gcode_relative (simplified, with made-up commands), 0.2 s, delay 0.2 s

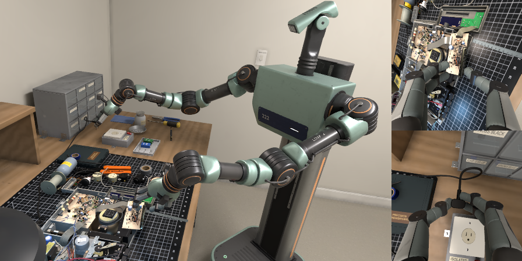R 613 -657 106, 46 -40 -79, -56 -82 8, 13, tips 0 -14 143, 12 13 144, -12 19 146. L 693 -27 102, 19 -53 -83, -80 41 -45, 28, tips 0 23 145, 12 -22 146, -12 -22 146. Camera 1020 545 668, -59 -69 -42, -79 61 10

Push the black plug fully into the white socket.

T1 G91 G1 X-26.9 Y6.3 Z-1.7 A0.2 B3.3 C-0.2 S0.0
T2 G91 G1 X0.0 Y0.0 Z0.0 A0.0 B0.0 C0.0 S27.9
